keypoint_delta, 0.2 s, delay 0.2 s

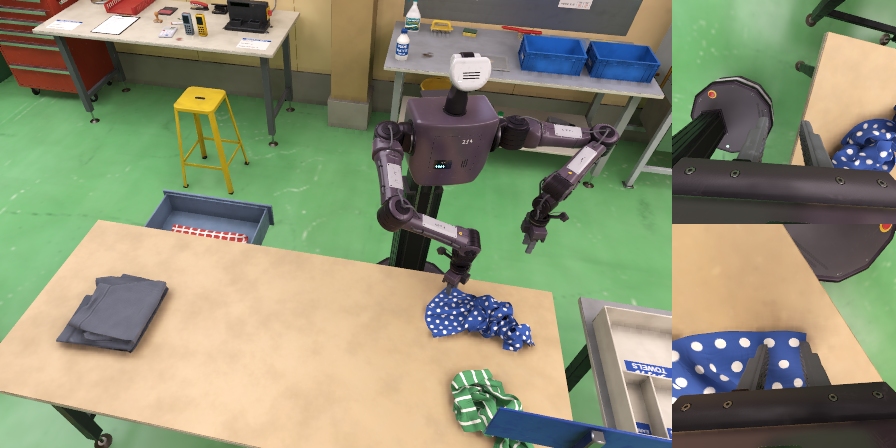R 455 1401 1022, -1 100 0, 70 0 72, 35. L 725 1257 1113, 0 100 -6, -8 -6 -100, 36. Base. Camera 2217, 1 72 70, 100 -1 0

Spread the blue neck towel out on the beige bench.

R500505501 L500500500499500500499500500 B500500500
